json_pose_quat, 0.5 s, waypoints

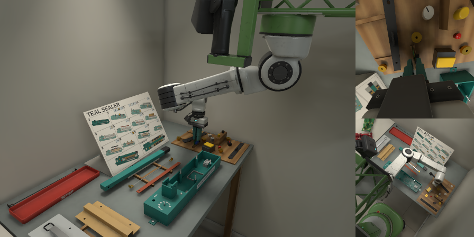R 713 -256 56, 0 0 -100, -100 0 0, 11. Base. Camera 208 762 617, 49 -79 -37, -84 -54 3
{"arm": {"position": [0.713, -0.256, 0.056], "rotation": [0.000, 0.706, -0.708, -0.001], "gripper": 0.011}, "base": [0.000, 0.000, 0.000]}

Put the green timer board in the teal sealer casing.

{"arm": {"position": [0.713, -0.256, 0.059], "rotation": [0.001, 0.706, -0.708, -0.001], "gripper": 0.000}}
